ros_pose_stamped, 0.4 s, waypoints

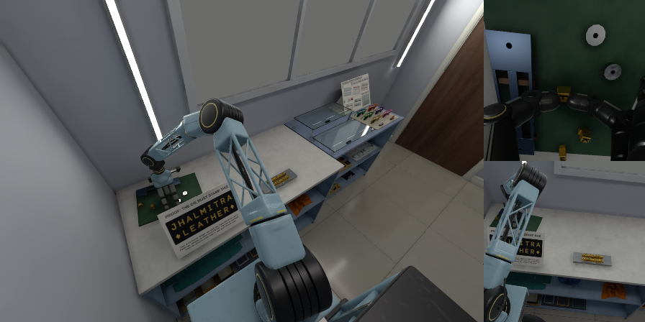R 811 175 841, 0 0 -100, -100 5 0, 8, tips 0 -18 159, 30 112 168, 0 14 160, -30 109 170. Base. Camera 11 161 1730, 62 -37 -69, -52 -86 0
pose: {position: {x: 0.8109, y: 0.1745, z: 0.8410}, orientation: {x: -0.688, y: 0.726, z: -0.001, w: 0.003}}
gripper: {position: 0.0081}
thumb: {thumb_x: 0.0000, thumb_y: -0.0178, thumb_z: 0.1586}
index: {index_x: 0.0303, index_y: 0.1119, index_z: 0.1676}
middle: {middle_x: 0.0000, middle_y: 0.0136, middle_z: 0.1599}
ring: {ring_x: -0.0303, ring_y: 0.1087, ring_z: 0.1698}
base: {forward: 0.0000, left: 0.0000, turn_left: 0.000}

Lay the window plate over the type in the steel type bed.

pose: {position: {x: 0.8108, y: 0.1617, z: 0.8651}, orientation: {x: -0.688, y: 0.726, z: 0.000, w: 0.002}}
gripper: {position: 0.0000}
thumb: {thumb_x: 0.0000, thumb_y: -0.0118, thumb_z: 0.1546}
index: {index_x: 0.0303, index_y: 0.1014, index_z: 0.1739}
middle: {middle_x: 0.0000, middle_y: 0.0066, middle_z: 0.1560}
ring: {ring_x: -0.0303, ring_y: 0.1084, ring_z: 0.1693}
base: {forward: 0.0007, left: 0.0000, turn_left: 0.000}
